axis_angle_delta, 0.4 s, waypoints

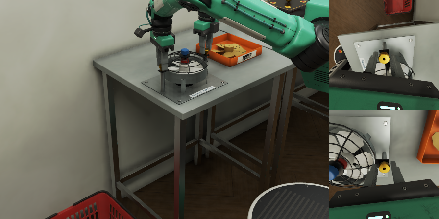R 537 87 113, 0 0 -100, -3 -100 0, 33. L 585 301 112, -1 -1 -100, 87 -50 0, 31. Base. Camera -287 1439 789, 52 -68 -52, -80 -60 0

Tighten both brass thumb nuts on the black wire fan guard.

right position: 0.0 0.0 0.0; rotation: -0.01 0.01 -1.00 6.1; gripper: 0.0
left position: 0.0 0.0 0.0; rotation: -0.01 0.01 -1.00 6.0; gripper: 0.0
base: 0.0 0.0 0.0
